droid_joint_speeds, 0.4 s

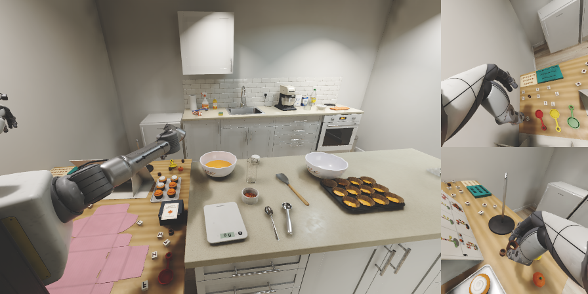R joints 64 72 -69 47 133 -57 -26, 713 -587 167, -6 39 -92, 99 14 0, 17, tips 16 33 134, 25 67 135, 7 67 135, -11 46 60. L joints 104 43 -66 48 -102 81 -152, 803 134 493, 0 0 -100, -100 0 0, 61, tips 12 -12 134, 26 -89 135, 7 -90 135, -11 -43 71. Torso joints 737. Base. Camera -533 -347 779, 79 -46 -41, -51 -86 -1

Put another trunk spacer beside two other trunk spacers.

[-0.24, -0.26, -0.12, -0.29, 0.13, 0.48, 0.06, 0.97, 0.000, 0.000, 0.000, 0.000, 0.000, 0.000, 0.000, 0.000, 0.000, 0.000, 0.000, 0.000, 0.00, 0.00, 0.00, 0.00, 0.00, 0.00, 0.00, 0.41, 0.000, 0.000, 0.000, 0.000, 0.000, 0.000, 0.000, 0.000, 0.000, 0.000, 0.000, 0.000, -0.001, 0.000, 0.000, 0.000]
